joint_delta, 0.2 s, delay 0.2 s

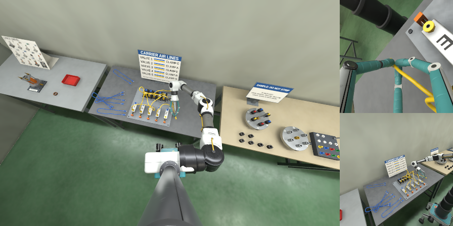R joints 66 15 -92 46 -75 112 -147, 414 -69 80, -78 -1 -63, 63 0 -78, 2, tips 0 -11 199, 5 1 199, -1 6 198. Torso joints 499. Base. Head -2 69. Camera 34 -9 1138, 36 -1 -93, -4 -100 0

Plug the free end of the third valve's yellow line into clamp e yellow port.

R508482479478501512512503t500512496i483492493m511488494 T499 B500500500
